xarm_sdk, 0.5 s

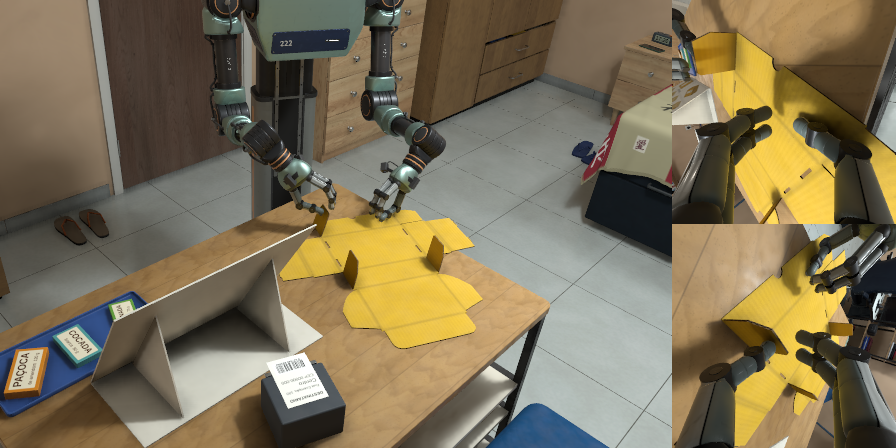R 523 -93 78, 36 61 -71, 36 61 71, 21, tips 0 -18 145, 12 21 147, -12 21 147. L 526 69 28, 27 -66 -70, -25 65 -71, 23, tips 0 19 144, 12 -21 147, -12 -21 147. Base. Camera 1807 -627 955, -76 34 -56, 36 93 7
right.set_servo_cartesian([523.5, -93.4, 77.9, 135.1, 0.2, 149.8])
right.set_gripper_position(144)
right.move_thumb(0.0, -17.9, 145.0)
right.move_index(11.5, 20.6, 146.8)
right.move_middle(-11.5, 20.6, 146.8)
left.set_servo_cartesian([525.7, 68.7, 28.2, -134.5, 0.6, -158.1])
left.set_gripper_position(153)
left.move_thumb(0.0, 18.8, 143.9)
left.move_index(11.5, -21.0, 146.8)
left.move_middle(-11.5, -21.0, 146.8)
base.move(0.0, 0.0, 0.0)

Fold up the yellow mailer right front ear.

right.set_servo_cartesian([524.2, -59.7, 33.1, 135.2, 0.0, 157.9])
right.set_gripper_position(182)
right.move_thumb(0.0, -23.2, 145.4)
right.move_index(11.5, 20.9, 146.9)
right.move_middle(-11.5, 20.9, 146.9)
left.set_servo_cartesian([524.2, 69.9, 22.4, -134.9, 0.0, -158.1])
left.set_gripper_position(367)
left.move_thumb(0.0, 50.8, 147.9)
left.move_index(11.5, -21.1, 146.8)
left.move_middle(-11.5, -21.1, 146.8)
base.move(0.0, -0.2, 0.0)
